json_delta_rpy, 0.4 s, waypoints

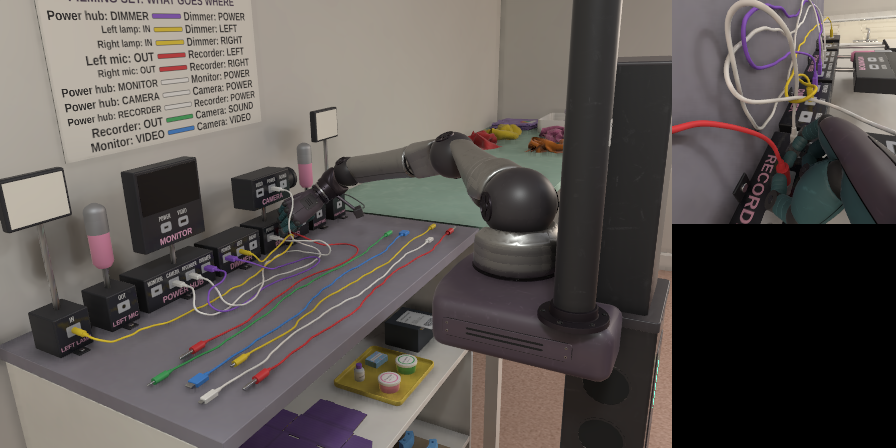R 742 -249 38, 73 3 -69, -5 100 -1, 2, tips 22 34 106, 19 58 107, 6 45 63, -10 43 56, -22 42 51. Base. Camera -187 905 519, 53 -80 -30, -84 -54 -5

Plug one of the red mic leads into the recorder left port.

{"arm": {"position": {"x": 0.7, "y": -0.2, "z": 0.6}, "rotation": {"roll": 0.1, "pitch": 0.0, "yaw": -0.2}, "grip": 0.11, "thumb": {"thumb_x": 0.3, "thumb_y": -5.3, "thumb_z": 0.9}, "index": {"index_x": -0.1, "index_y": 5.4, "index_z": 0.1}, "middle": {"middle_x": 0.0, "middle_y": -0.7, "middle_z": 0.6}, "ring": {"ring_x": -0.5, "ring_y": -0.4, "ring_z": 0.2}, "little": {"little_x": 0.3, "little_y": 0.0, "little_z": 0.0}}}
